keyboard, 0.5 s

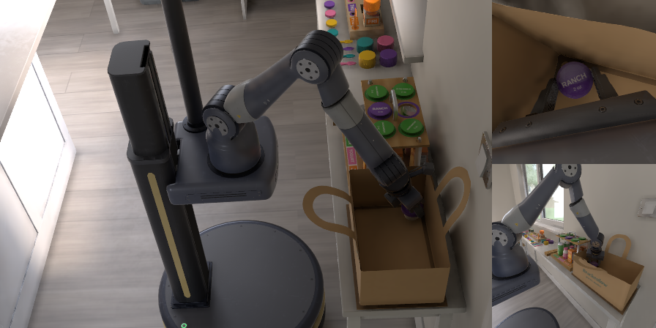R 296 1418 1175, 36 91 21, 48 1 -87, 55. Base. Camera 1468, -8 72 69, 99 11 0

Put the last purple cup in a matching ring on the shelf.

> r76 w1 x2
